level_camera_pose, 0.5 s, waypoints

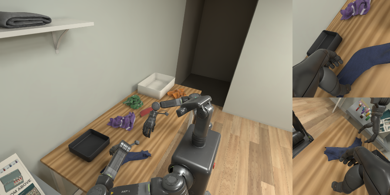R 80 930 1033, 0 100 0, -45 0 -89, 59, tips 15 9 124, 21 84 126, 4 84 125, -13 85 122, -28 86 109. L -139 950 806, -1 100 0, 54 1 -84, 61, tips 15 -9 124, 21 -85 125, 4 -85 125, -13 -85 121, -28 -87 109. Base. Camera 1052, 2 50 86, 100 -5 0
R520733508500600500455500411059t500500500i500500500m500500500r500500500l500500500 L465738452499600500554501416061t500500500i500500500m500500500r500500500l500500500 B500500500

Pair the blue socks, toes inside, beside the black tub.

R521730528500600500424500435058t500501500r500499500 L511743476499600503507503400062t500501500l500499500
